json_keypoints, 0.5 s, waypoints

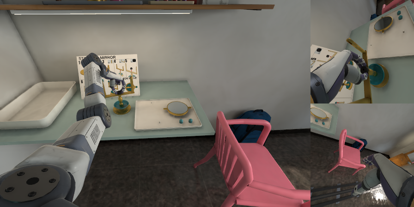R 419 -269 304, 0 0 -100, 99 17 0, 96, tips 15 -12 123, 21 106 124, 4 106 125, -13 107 122, -28 104 102. L 571 649 137, 1 1 -100, -95 33 0, 20, tips 15 -28 124, 24 -63 125, 7 -64 125, -10 -42 56, -22 -42 51. Base. Head 36 36. Camera 121 51 569, 65 47 -59, 59 -81 0
{"right": {"points": [418.8, -269.6, 423.8, 361.9, -279.3, 303.7, 476.2, -259.6, 304.0], "thumb": [14.9, -12.1, 123.1], "index": [21.1, 105.7, 124.2], "middle": [4.0, 106.3, 125.3], "ring": [-12.5, 106.7, 121.6], "little": [-28.1, 104.4, 102.2]}, "left": {"points": [570.3, 647.6, 256.8, 552.2, 655.2, 136.7, 590.3, 642.1, 136.9], "thumb": [15.2, -28.2, 124.1], "index": [24.0, -62.9, 125.5], "middle": [6.6, -64.1, 125.0], "ring": [-10.4, -42.4, 56.2], "little": [-21.9, -41.9, 51.1]}, "base": [0.0, 0.0, 0.000], "head": [0.629, 0.632]}

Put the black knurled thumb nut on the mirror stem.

{"right": {"points": [418.4, -269.1, 424.1, 361.6, -278.9, 304.0, 475.9, -259.2, 304.3], "thumb": [14.9, -12.0, 123.1], "index": [21.1, 105.6, 124.3], "ring": [-12.6, 106.7, 121.6]}, "left": {"points": [571.3, 648.2, 257.2, 548.1, 648.7, 137.2, 594.8, 649.1, 137.2], "thumb": [15.1, -24.6, 124.1], "index": [24.2, -66.3, 125.6], "middle": [6.6, -67.5, 125.0], "ring": [-10.6, -42.7, 56.0], "little": [-21.5, -42.0, 51.2]}, "base": [0.1, -0.1, 0.000], "head": [0.627, 0.632]}
